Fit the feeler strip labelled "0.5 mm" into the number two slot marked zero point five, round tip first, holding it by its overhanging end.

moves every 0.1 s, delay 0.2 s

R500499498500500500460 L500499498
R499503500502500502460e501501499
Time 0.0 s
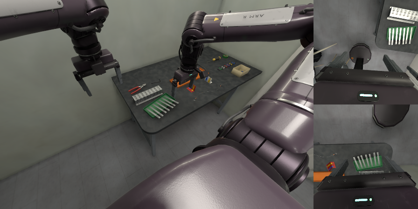C549 R532601359500600500419500442110e588515312 L449574335500600500581500558110e437504258

R498509503505499504460e507503496 L500500497
R497518506509498508500e518516494 L500500497
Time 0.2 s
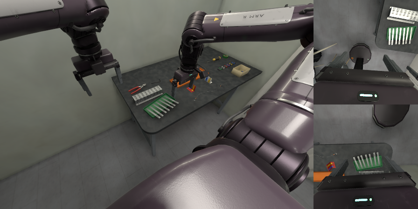C549 R532601359500600500419500442110e588515313 L449574335500600500581500558110e438504258

R495528509513497512460e528533492
R493537511516496514460e527533489
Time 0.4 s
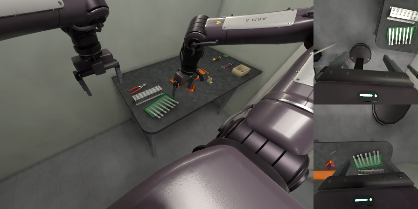C549 R531604361495600505419499441090e590515311 L449574335500600500582500558110e438504258

R491544513517496514460e518520489
R491548513517496513464
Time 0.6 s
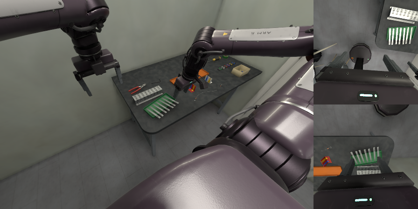C549 R530612363485598515421497439061e596522309 L449574335500600500582500558110e438504258

R492551513516496512500
R494551513513497510500
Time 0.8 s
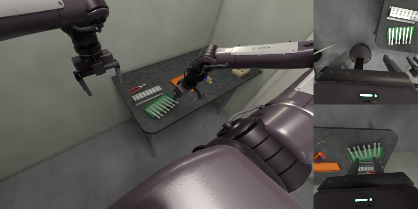C549 R528619366477594524423497437040e599527307 L449574335500600500582500558110e437504258

R496548510510498506500
R498541508507498503500
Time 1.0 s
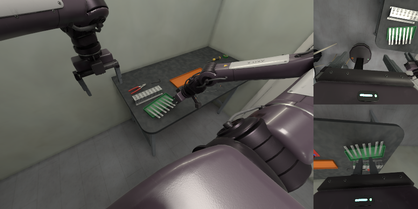C549 R526634370466587535425498433018e601531307 L449574335500600500582500558110e438504258

R499528505504498502500
R500515501
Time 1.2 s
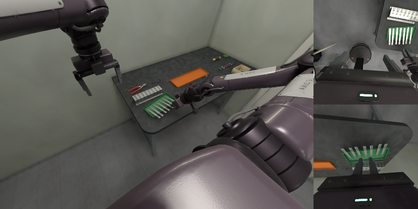C549 R525644372462584540426499432018e601537310 L449574335500600500582500558110e438504258

R500505499
R499500499501500500500
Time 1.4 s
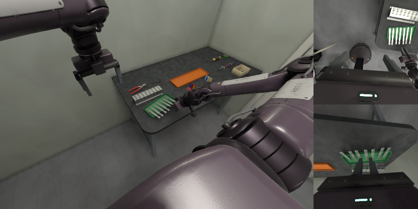C549 R525649373460582541427499431018e601543311 L449574335500600500582500558110e437504258

R500499499
hold
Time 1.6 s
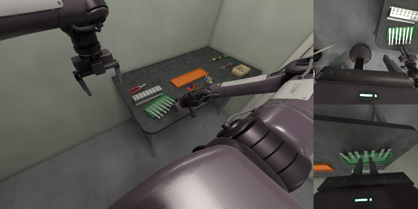C549 R524650373460582541427500431018e601544312 L449574335500600500582500558110e437504258

hold
hold
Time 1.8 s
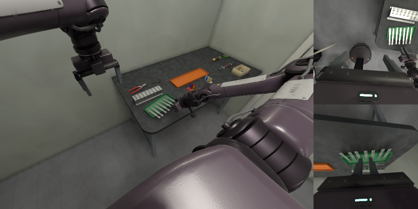C549 R525650373460582542427500431018e601544312 L449574335500600500581500558110e438504258

hold
R500498498
R500497497
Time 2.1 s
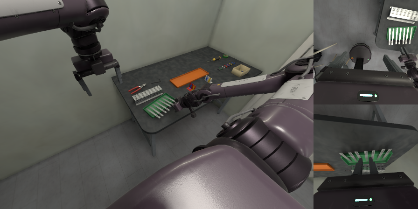C549 R525650373460582542427500431018e601544312 L449574335500600500581500558110e438504258

R500498498
hold
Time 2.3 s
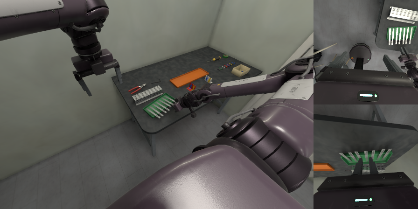C549 R525650373460582542427500431018e601544312 L449574335500600500582500558110e438504258

hold
R497503500
